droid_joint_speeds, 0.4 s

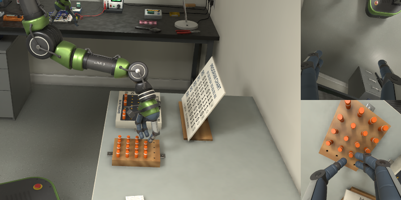R joints 33 10 73 -33 -57 -124, 463 -531 71, 0 0 -100, -21 98 0, 18, tips 0 -18 146, 12 18 147, -12 17 146. L joints 41 33 50 -27 -113 -45, 442 593 138, 0 0 -100, -100 0 0, 126, tips 0 75 145, 12 -74 147, -12 -74 147. Torso joints 845. Base. Camera -85 -1660 895, 39 79 -47, 91 -41 5

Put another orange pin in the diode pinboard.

[0.00, 0.04, -0.20, -0.06, 0.13, 0.11, 0.93, 0.000, 0.013, 0.000, 0.000, -0.011, -0.001, 0.000, -0.009, 0.002, 0.00, 0.00, 0.00, 0.00, 0.00, 0.00, 0.00, 0.000, 0.000, 0.000, 0.000, 0.000, 0.000, 0.000, 0.000, 0.000, 0.000, 0.000, 0.000, 0.000]
